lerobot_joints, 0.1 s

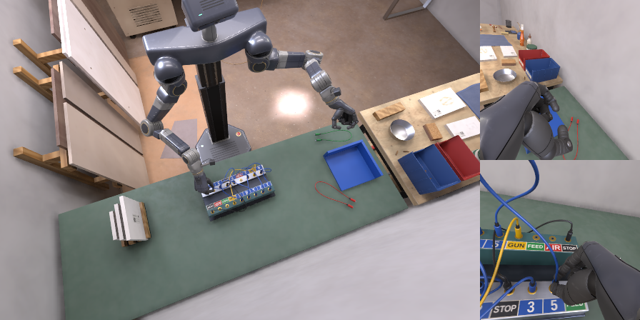R joints 72 40 -94 101 21 -57 63, 521 -200 950, 16 36 -92, 92 -38 1, 0, tips 15 36 125, 16 54 126, 7 44 72, -10 40 65, -21 39 58. L joints 76 80 -62 105 42 -78 108, 557 433 1278, 73 -23 -64, -30 -95 0, 14, tips 18 -27 106, 17 -68 108, 7 -43 74, -10 -40 66, -22 -39 59. Torso joints 693. Base. Camera 821 -166 2131, -32 13 -94, 35 94 1
{"right_j1.pos": 71.7, "right_j2.pos": 39.6, "right_j3.pos": -93.5, "right_j4.pos": 101.1, "right_j5.pos": 20.8, "right_j6.pos": -56.8, "right_j7.pos": 63.3, "right_grip.pos": 0, "right_thumb_x.pos": 14.8, "right_thumb_y.pos": 35.6, "right_thumb_z.pos": 124.6, "right_index_x.pos": 16.2, "right_index_y.pos": 54.4, "right_index_z.pos": 125.6, "right_middle_x.pos": 6.6, "right_middle_y.pos": 43.8, "right_middle_z.pos": 72.3, "right_ring_x.pos": -9.8, "right_ring_y.pos": 40.1, "right_ring_z.pos": 64.6, "right_little_x.pos": -21.4, "right_little_y.pos": 39.2, "right_little_z.pos": 58.3, "left_j1.pos": 75.8, "left_j2.pos": 79.9, "left_j3.pos": -61.9, "left_j4.pos": 104.9, "left_j5.pos": 42.2, "left_j6.pos": -78.4, "left_j7.pos": 107.8, "left_grip.pos": 15, "left_thumb_x.pos": 17.6, "left_thumb_y.pos": -26.5, "left_thumb_z.pos": 106.2, "left_index_x.pos": 17.1, "left_index_y.pos": -67.9, "left_index_z.pos": 107.9, "left_middle_x.pos": 6.5, "left_middle_y.pos": -43.2, "left_middle_z.pos": 73.9, "left_ring_x.pos": -10.0, "left_ring_y.pos": -40.3, "left_ring_z.pos": 65.9, "left_little_x.pos": -21.6, "left_little_y.pos": -38.9, "left_little_z.pos": 59.3, "t1.pos": 693.4, "forward.pos": 0.0, "left.pos": 0.0, "turn_left.pos": 0.0}

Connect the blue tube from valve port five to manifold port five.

{"right_j1.pos": 64.2, "right_j2.pos": 41.3, "right_j3.pos": -91.5, "right_j4.pos": 99.9, "right_j5.pos": 16.3, "right_j6.pos": -65.1, "right_j7.pos": 65.3, "right_grip.pos": 0, "right_thumb_x.pos": 14.9, "right_thumb_y.pos": 39.8, "right_thumb_z.pos": 123.5, "right_index_x.pos": 16.2, "right_index_y.pos": 50.7, "right_index_z.pos": 124.4, "right_middle_x.pos": 6.6, "right_middle_y.pos": 43.8, "right_middle_z.pos": 71.6, "right_ring_x.pos": -9.8, "right_ring_y.pos": 40.0, "right_ring_z.pos": 64.6, "right_little_x.pos": -20.9, "right_little_y.pos": 39.2, "right_little_z.pos": 57.8, "left_j1.pos": 75.5, "left_j2.pos": 80.0, "left_j3.pos": -61.9, "left_j4.pos": 104.7, "left_j5.pos": 42.1, "left_j6.pos": -78.5, "left_j7.pos": 107.9, "left_grip.pos": 15, "left_thumb_x.pos": 17.6, "left_thumb_y.pos": -26.5, "left_thumb_z.pos": 106.2, "left_index_x.pos": 17.3, "left_index_y.pos": -68.0, "left_index_z.pos": 108.2, "left_middle_x.pos": 6.5, "left_middle_y.pos": -43.5, "left_middle_z.pos": 73.3, "left_ring_x.pos": -10.0, "left_ring_y.pos": -40.3, "left_ring_z.pos": 65.9, "left_little_x.pos": -21.4, "left_little_y.pos": -38.8, "left_little_z.pos": 59.5, "t1.pos": 692.9, "forward.pos": 0.1, "left.pos": 0.2, "turn_left.pos": 0.0}
